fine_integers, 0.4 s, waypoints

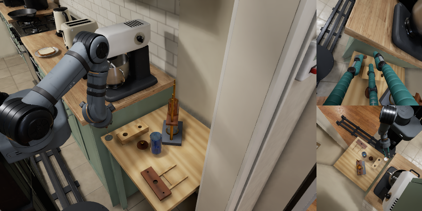R 313 154 147, 19 64 -75, 19 72 67, 38. Base. Camera 184 -699 890, 35 70 -62, 89 -46 -1
31298,15444,14691,3745,28113,10696,3850,0,0,0

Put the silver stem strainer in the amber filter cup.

31841,17783,9922,3845,28265,10536,3850,-2,17,2
